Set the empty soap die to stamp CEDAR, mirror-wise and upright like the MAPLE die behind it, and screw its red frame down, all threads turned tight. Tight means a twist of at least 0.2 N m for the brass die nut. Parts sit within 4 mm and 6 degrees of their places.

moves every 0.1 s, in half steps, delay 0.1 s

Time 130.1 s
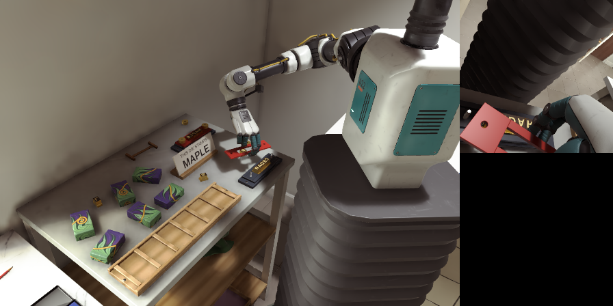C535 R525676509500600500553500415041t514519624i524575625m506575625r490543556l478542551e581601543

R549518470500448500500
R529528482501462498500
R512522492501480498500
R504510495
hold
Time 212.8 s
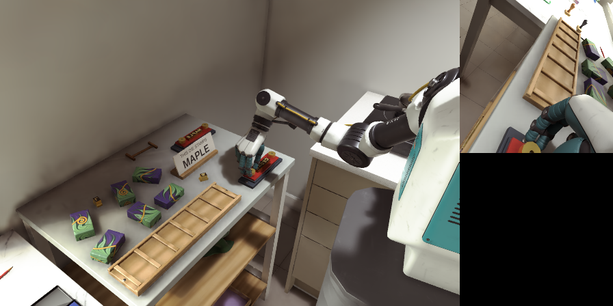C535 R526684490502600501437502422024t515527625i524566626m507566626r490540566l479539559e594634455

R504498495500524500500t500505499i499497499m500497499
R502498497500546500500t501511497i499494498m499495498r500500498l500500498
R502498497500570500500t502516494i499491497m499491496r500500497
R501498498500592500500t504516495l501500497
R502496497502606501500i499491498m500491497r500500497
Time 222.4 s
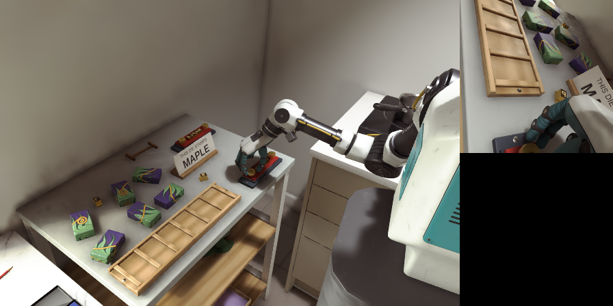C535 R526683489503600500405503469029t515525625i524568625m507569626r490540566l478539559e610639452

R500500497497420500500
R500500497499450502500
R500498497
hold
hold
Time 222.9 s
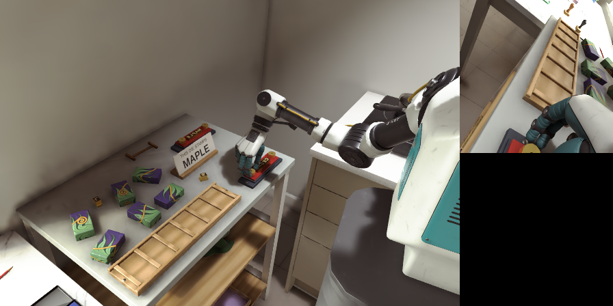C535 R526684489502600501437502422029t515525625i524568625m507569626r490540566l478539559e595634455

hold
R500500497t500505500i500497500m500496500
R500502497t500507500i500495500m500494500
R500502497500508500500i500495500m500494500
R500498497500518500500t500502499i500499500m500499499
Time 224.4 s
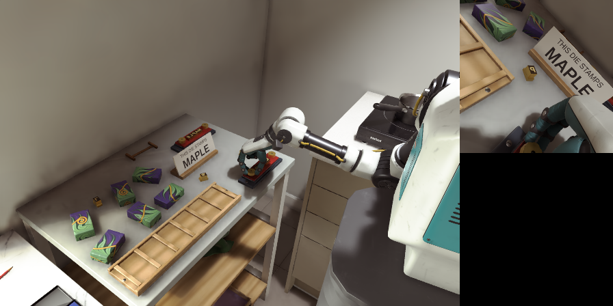C535 R526685489501600497408502539019t514531624i524565625m506564625r491540560l479540554e615646439

R498498499501626498500
R498496499501628498500r499501498l500501498
R500496497501632496500
R498496499501634496500
R500496500500632497500i498492497r500502499
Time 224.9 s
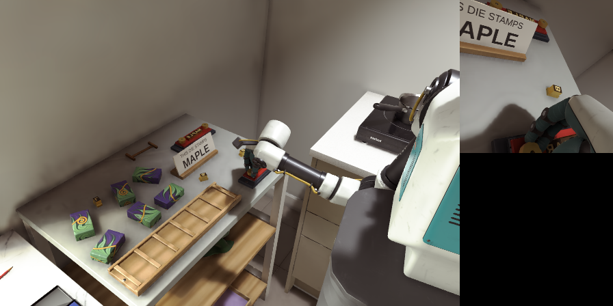C535 R526685489498600497486503599018t515531624i524564625m506564625r490542556l478542551e595652420

R500496500501632498500
R501496498501628498500
R501496498500606497500
R501494498500578497500i499493498m500494498
R504494498498544499500
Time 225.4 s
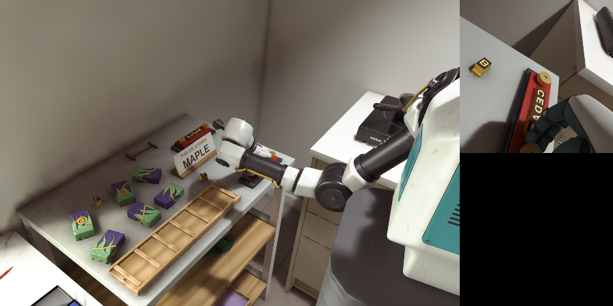C535 R526685489497600500577502564018t515530624i523564625m506563625r490543555l478542551e572643424

R504494498
hold
hold
R503492500t502512497i499495499m499496499
R503488500500496500500t500504499i500499499m500499499
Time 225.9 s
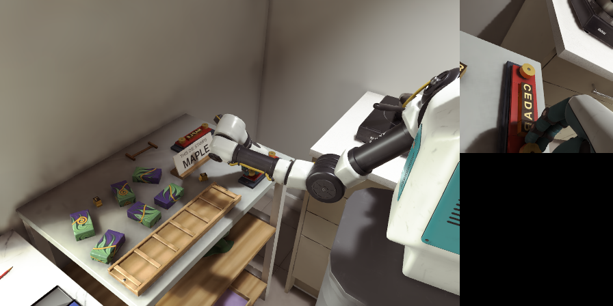C535 R526685489497600500588502548019t515530624i523564625m507563625r490543555l478542551e568640426

R503486500500472500500t500499500i500501500m500501500
R501484498500444500500t500497500i500503500m501503500
R502488497500408500500t500497500i500504500m500504500
R501494496500384500500i500502500
R502498497501368498500t500498500m500502500r500499502l500499501
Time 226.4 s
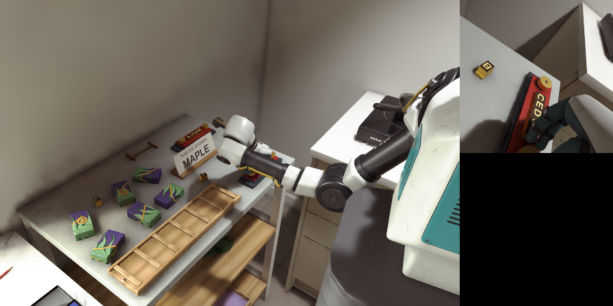C535 R526683489497600499561503579026t515526625i524567625m507567625r490543555l478542551e574644423

R501498498501364498500i500500501r500498506l500498505
R501498498502366501500i500501501r500498504l500499504
R498498499500366503500m500501500r500497504l501499506
R498496499500370503500r500499505
R498496496500374500500l501499504
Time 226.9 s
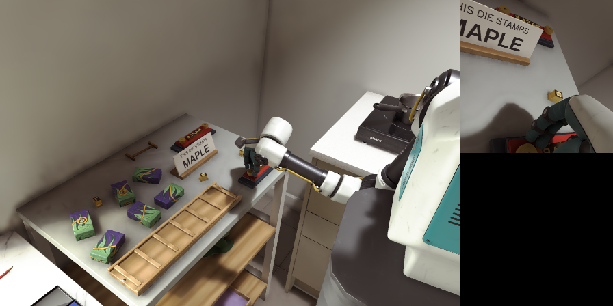C535 R526683489500600498458502591029t515525625i524568626m507568625r490540561l478540557e599652422

R498496496500376500500r500501503l500500502
R498498496497378500500r500500502l500500501
R500498497497378500500r500500501
R498498499497384500500
R498496499497386500500
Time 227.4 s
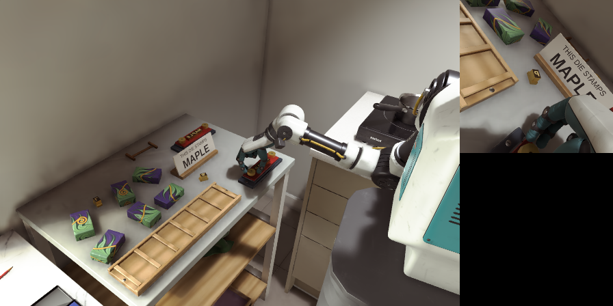C535 R526683489503600499401503513029t515525625i524568626m507569625r490540566l479539560e615644443

R498496499497388500500
R500496497497388500500
R500498497496400502500
R498500496497420500500
R500500497499450502500
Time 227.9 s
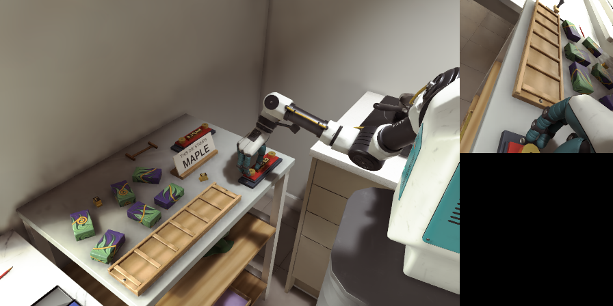C535 R526683489502600500426502433029t515525625i524568626m507569625r490540566l479539560e602636455

hold
hold
hold
hold
R500502497t500506500i500494500m500495500
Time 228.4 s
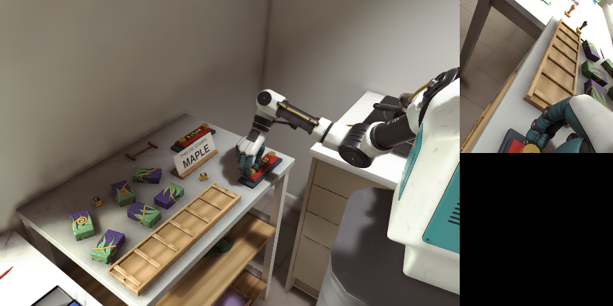C535 R526684489502600500437501422029t515525625i524568626m507569625r490540566l479539560e595634455

R500504497
R500504497501508498500t500506499i500494499m500495500
R500500497501518498500t501503499i500498499m500499500
R501498498500540500500t501509497i499496498m499497498r500500499l500500499
R501498498500562500500t502516495i499493498m499494497r500500497l501500497
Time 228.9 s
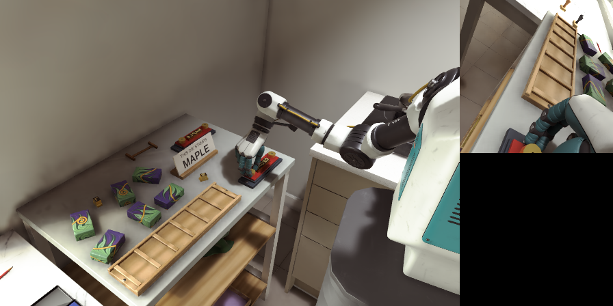C535 R526685489503600501432502427021t515528624i524563625m507565625r490540566l479539560e596635455

R501498498500586500500t502518495i499492498m499493497
R501498498500602500500t502516496r500500497l501501497
R501498498502610501500r500500497
R500498497502614501500m500492497r500500497l500500498
R500498497500616500500i498491497r500500497l500500498
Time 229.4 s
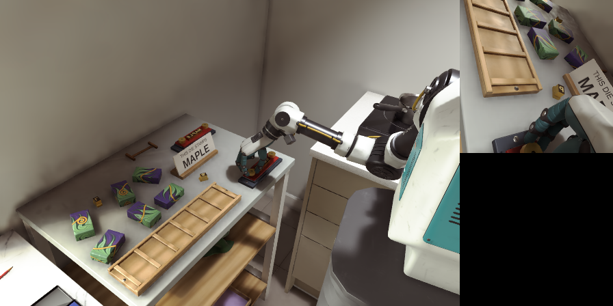C535 R526685489502600499400502493018t515531624i525563625m506565625r490540561l479540555e613640450

R500498497500618500500
R498498499500620500500r500501497l500501498
R501498498501622498500
R500498500501626498500
R501498498501630498500t502515495r499501499l500501498
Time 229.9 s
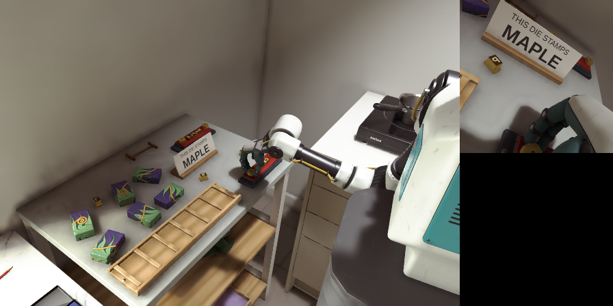C535 R526685489499600497438502578018t515531624i524563625m506565625r491541557l479541553e609650430

R501498498501630498500
R501498498501632498500
R501498498500630497500r500502499
R501496498500632497500
R501496498501626498500
